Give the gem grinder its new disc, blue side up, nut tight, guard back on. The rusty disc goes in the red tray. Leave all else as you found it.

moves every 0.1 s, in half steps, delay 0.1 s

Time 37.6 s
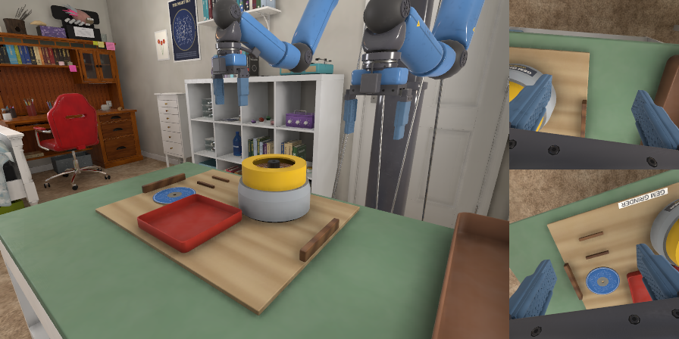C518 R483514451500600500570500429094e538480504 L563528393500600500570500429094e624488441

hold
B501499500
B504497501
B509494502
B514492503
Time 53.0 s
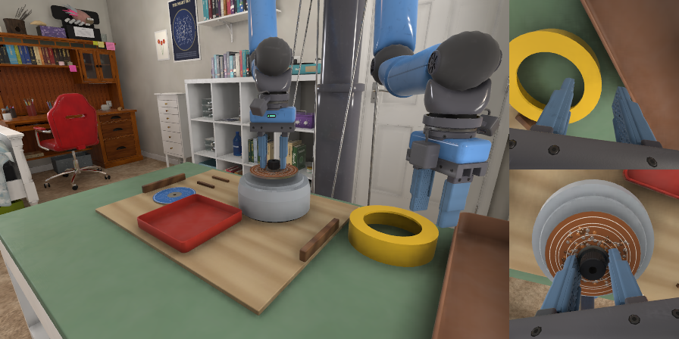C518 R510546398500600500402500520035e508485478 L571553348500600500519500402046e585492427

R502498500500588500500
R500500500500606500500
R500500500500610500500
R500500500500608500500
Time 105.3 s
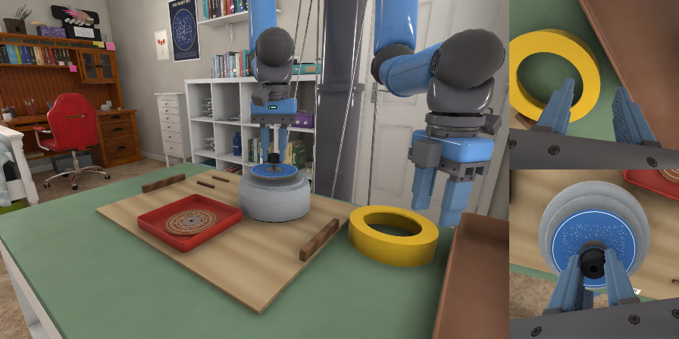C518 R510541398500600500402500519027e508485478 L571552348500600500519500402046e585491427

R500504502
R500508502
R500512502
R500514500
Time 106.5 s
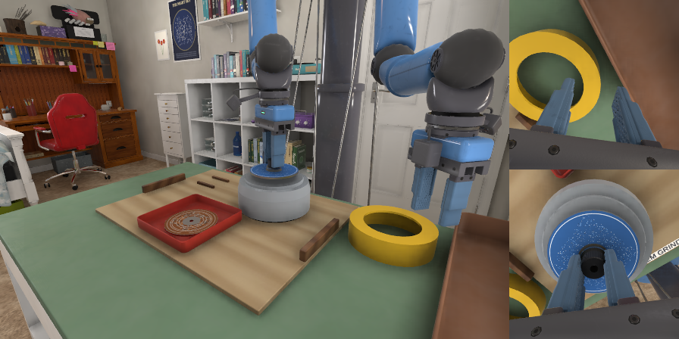C518 R510544398500600500478500598026e508485478 L571552348500600500519500402046e585491427

R500506500502610500500
R500506500502612500500
R500506500500612500500
R500504500500610500500
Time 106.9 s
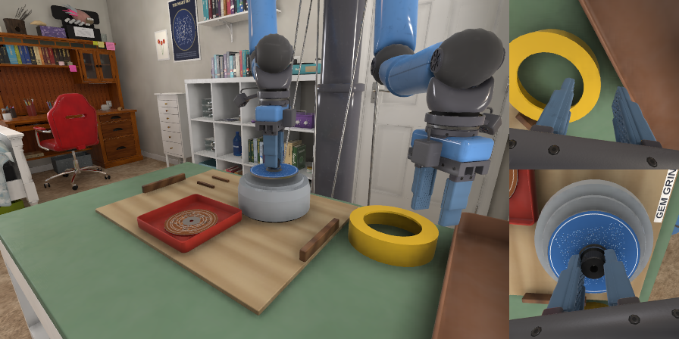C518 R510544398500600500549500587026e508485478 L571552348500600500519500402046e585491427

R500504500502610500500
R500506500500610500500
R500506500500610500500
R500504500500610500500
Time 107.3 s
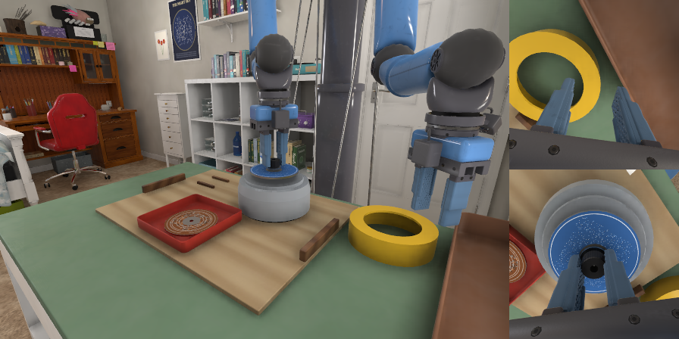C518 R510544398500600500597500522026e508485478 L571552348500600500519500402046e585491427

R500504500500612500500
R500506500500612500500
R500506500500610500500
R500504500500610500500
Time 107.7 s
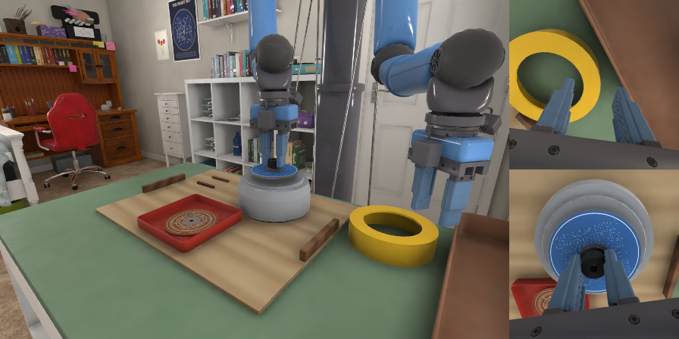C518 R510545398500600500582500442026e508485478 L571552348500600500519500402046e585491427

R500504502500610500500
R500504502500610500500
R500504502500610500500
R500504500500610500500
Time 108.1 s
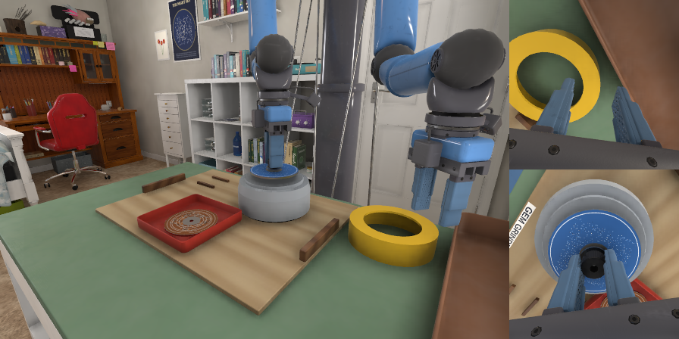C518 R510545398500600500502500400026e508485478 L571552348500600500519500402046e585491427

R500504500500610500500
R500504500500612500500
R500504500500612500500
R500504500500610500500
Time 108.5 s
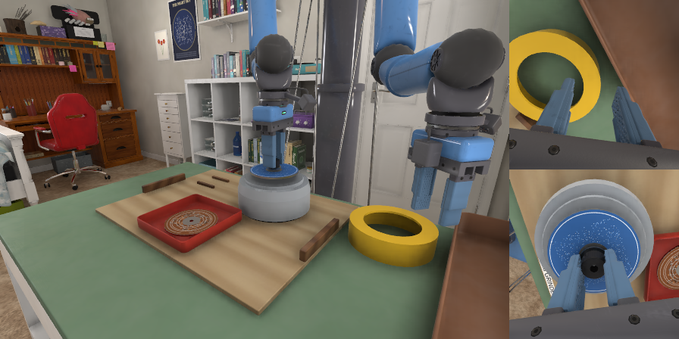C518 R510545398500600500427500432026e508485478 L571552348500600500519500402046e585491427

R500504500500602500500
R500504500500564500500
R500504500500524500500
hold
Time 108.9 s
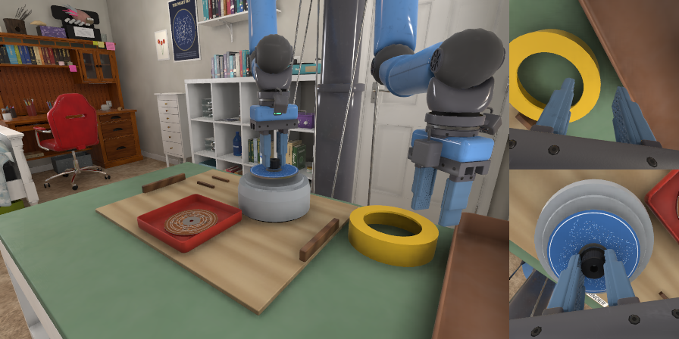C518 R510545398500600500403500474026e508485478 L571552348500600500519500402046e585491427

hold
R500504500500500500510
R500504500500500500509
hold
hold
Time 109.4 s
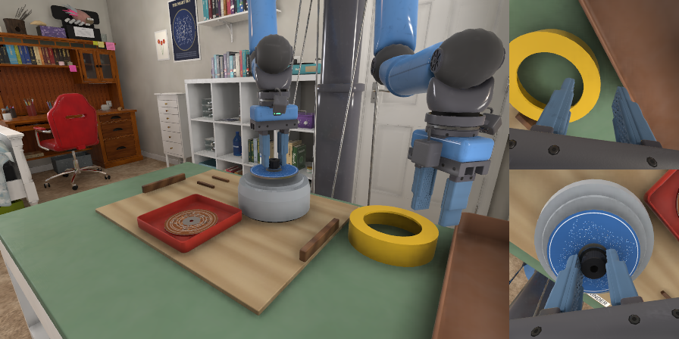C518 R510545398500600500403500475036e508485478 L571552348500600500519500402046e585491427

R500500500500492500500
R500500502500454500500
R500498502500412500500
R500498500500394500500
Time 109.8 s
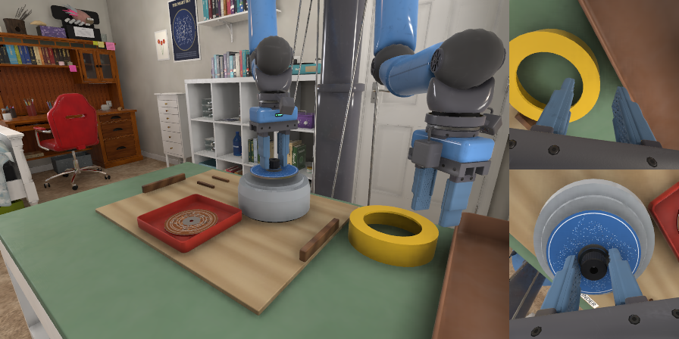C518 R510545399500600500418500443035e508485478 L571552348500600500519500402046e585491427

R500500500500392500500
R500500500500392500500
R500500500500390498500
R500498500500390498500
